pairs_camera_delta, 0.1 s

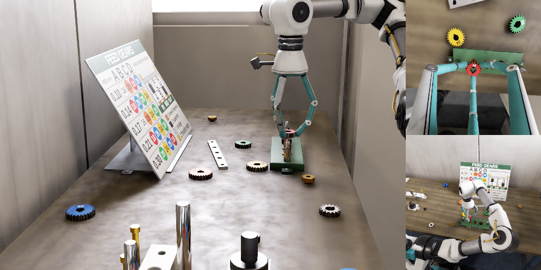R 210 -8 1273, 1 96 27, 56 -23 79, 34, tips 0 -23 199, 20 12 199, -21 11 199. Base. Camera 1324, -1 -96 -28

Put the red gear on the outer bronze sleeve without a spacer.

position x=-1 y=+6 z=+2 rotation rx=+0.4 ry=+1.7 rz=+0.7 grip=-14 thumb thumb_x=+0 thumb_y=+9 thumb_z=-2 index index_x=-12 index_y=-7 index_z=-4 middle middle_x=+12 middle_y=-8 middle_z=-4 | base forward=+0 left=+0 turn_left=+0.0
